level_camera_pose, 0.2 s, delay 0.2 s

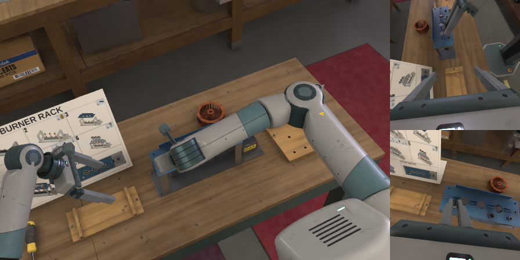R -142 998 679, -28 81 51, 87 0 48, 15. L -327 965 582, 51 83 23, 41 0 -91, 120. Base. Camera 1162, -5 78 62, 100 6 0
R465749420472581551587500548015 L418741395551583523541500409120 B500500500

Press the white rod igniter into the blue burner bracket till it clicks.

R464753420471581551587500549000
